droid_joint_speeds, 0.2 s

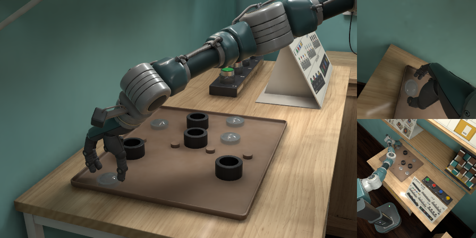R joints 64 43 -61 35 33 -75 86, 624 -572 35, 0 -1 -100, 2 -100 1, 58, tips 15 11 124, 24 84 126, 6 84 125, -10 40 66, -22 40 59. Torso joints 777. Base. Camera 1167 64 494, -71 -58 -39, -62 78 -3

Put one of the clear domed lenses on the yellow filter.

[-0.03, -0.10, 0.01, -0.20, -0.02, 0.14, -0.01, 0.40, 0.000, 0.000, 0.000, 0.000, 0.000, 0.000, 0.000, 0.000, 0.000, 0.000, 0.000, 0.000, 0.000, 0.000, 0.000, 0.000, 0.000, 0.000, 0.00]
